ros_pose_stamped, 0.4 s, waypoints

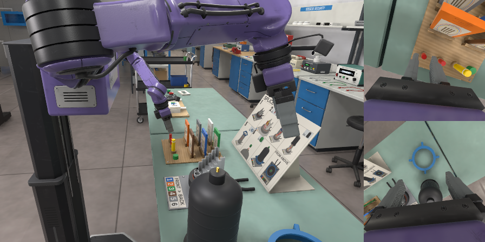R 532 -415 395, 32 -12 -94, -35 -94 0, 94. L 344 279 77, 29 6 -96, 20 -98 0, 28. Base. Camera 250 -860 583, 13 92 -38, 99 -13 2
right_pose: {position: {x: 0.5319, y: -0.4154, z: 0.3950}, orientation: {x: 0.969, y: -0.173, z: 0.172, w: 0.029}}
right_gripper: {position: 0.0940}
left_pose: {position: {x: 0.3441, y: 0.2789, z: 0.0773}, orientation: {x: -0.984, y: -0.100, z: -0.147, w: 0.015}}
left_gripper: {position: 0.0279}
base: {forward: 0.0000, left: 0.0000, turn_left: 0.000}

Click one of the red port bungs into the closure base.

right_pose: {position: {x: 0.5321, y: -0.4160, z: 0.3946}, orientation: {x: 0.969, y: -0.173, z: 0.172, w: 0.029}}
left_pose: {position: {x: 0.3434, y: 0.2782, z: 0.0360}, orientation: {x: -0.984, y: -0.100, z: -0.146, w: 0.015}}
